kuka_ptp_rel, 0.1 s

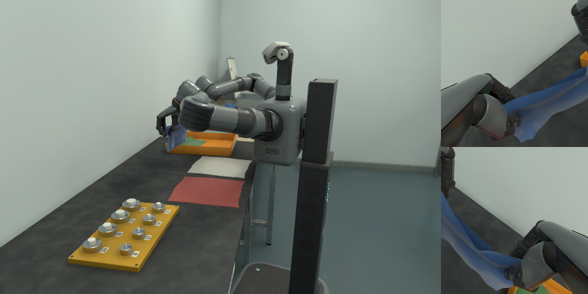R joints 96 66 -78 125 72 -66 73, 543 -23 179, -2 7 -100, 97 26 0, 0, tips 18 32 123, 24 47 124, 6 49 125, -12 45 119. L joints 76 88 -60 141 70 -78 84, 505 159 181, 1 -8 -100, -99 -13 0, 0, tips 18 -45 120, 25 -60 125, 6 -59 123, -13 -56 121. Torso joints 566. Base. Camera -244 1351 523, 37 -88 -28, -92 -39 2

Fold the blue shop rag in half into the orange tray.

R: PTP_REL {A1 -0.25, A2 3.10, A3 -0.29, A4 1.08, A5 1.25, A6 1.30, A7 -2.09}
L: PTP_REL {A1 1.14, A2 -3.51, A3 -0.55, A4 -0.52, A5 -0.69, A6 -2.33, A7 2.32}
